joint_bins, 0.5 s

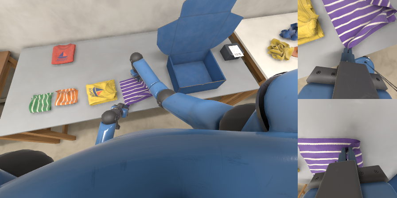R joints -19 33 58 0 -90 0, 597 -41 814, 1 0 -100, 33 -95 0, 9. L joints -19 -24 121 5 -64 -10, 387 88 828, 49 -26 -83, -47 -88 0, 2. Torso joints 692. Base. Camera 87 -12 1594, 39 -8 -92, -20 -98 0

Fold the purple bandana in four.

128 128 128 128 128 128 1 128 128 128 128 128 128 8 128 128 128 128
